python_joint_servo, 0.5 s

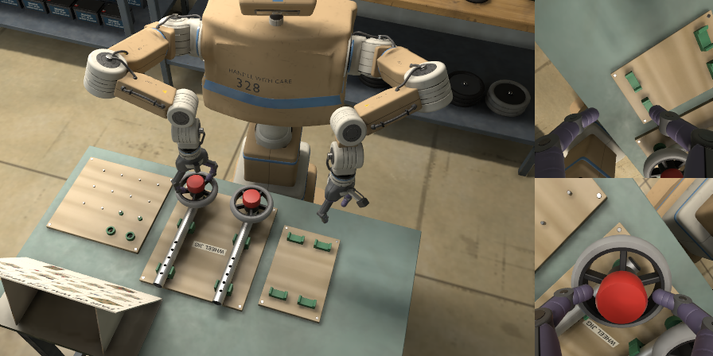R joints 111 24 -113 122 -68 8 58, 320 -182 93, 0 1 -100, -62 79 1, 64, tips 0 -42 142, 0 39 138. L joints 124 24 -119 102 -69 25 -53, 400 219 171, 0 0 -100, 79 -62 0, 57, tips 0 37 146, 0 -36 147. Torso joints 504. Base. Camera 1173 145 1344, -59 -8 -81, -15 99 1
right.servo_j([1.935, 0.418, -1.965, 2.132, -1.182, 0.132, 1.013])
right.gripper.move(0.064)
right.move_thumb(0.000, -0.042, 0.142)
right.move_index(0.000, 0.039, 0.138)
left.servo_j([2.159, 0.422, -2.074, 1.789, -1.212, 0.443, -0.920])
left.gripper.move(0.057)
left.move_thumb(0.000, 0.037, 0.146)
left.move_index(0.000, -0.036, 0.147)
torso.move(0.504)
base.move(0.000, 0.000, 0.000)

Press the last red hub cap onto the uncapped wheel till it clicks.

right.servo_j([2.148, 0.586, -1.986, 2.205, -1.220, 0.313, 0.934])
right.gripper.move(0.061)
right.move_thumb(0.000, -0.039, 0.139)
right.move_index(0.000, 0.039, 0.140)
left.servo_j([2.157, 0.421, -2.075, 1.789, -1.211, 0.440, -0.919])
left.move_index(0.000, -0.037, 0.147)
torso.move(0.505)
